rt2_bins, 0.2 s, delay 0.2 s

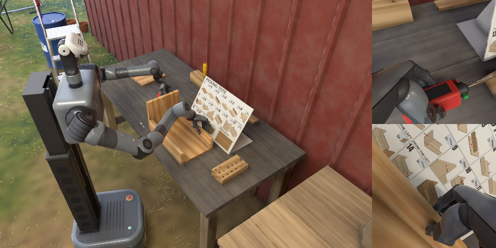R 650 81 856, 12 -24 -96, 90 44 0, 11, tips 16 33 123, 25 60 125, 6 61 124, -14 61 121. L 470 461 849, -19 -58 -79, -80 -37 46, 35, tips 17 -22 123, 26 -73 125, 6 -73 126, -15 -73 121. Base. Camera 383 -1204 2048, 10 75 -66, 99 -15 -1

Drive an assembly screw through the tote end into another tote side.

0 128 128 128 128 128 128 255 128 128 128 128 128 128 128 128 128 128 128 128 128 128 128 128 128 128 202 128 128 128 128 128 128 128 128 128 127 128 129 128 128 128
